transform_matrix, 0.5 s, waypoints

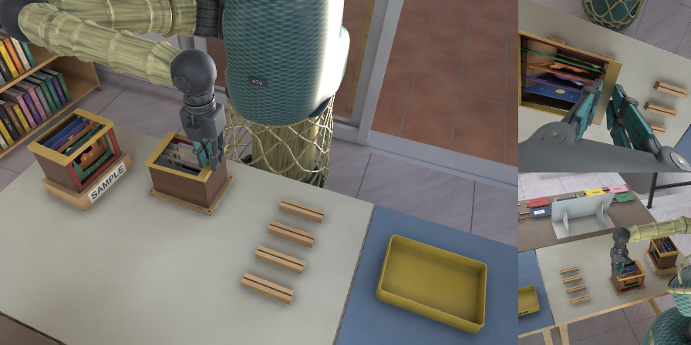R 587 27 139, -4 5 -100, 5 100 4, 18. Camera 1184 362 804, -64 -23 -73, -34 94 0
matrix: -0.998 0.046 -0.042 0.587 0.044 0.998 0.047 0.027 0.044 0.045 -0.998 0.139; gripper: 0.018

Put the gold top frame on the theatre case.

matrix: -0.999 0.047 -0.016 0.587 0.047 0.999 0.006 0.029 0.016 0.006 -1.000 0.130; gripper: 0.000
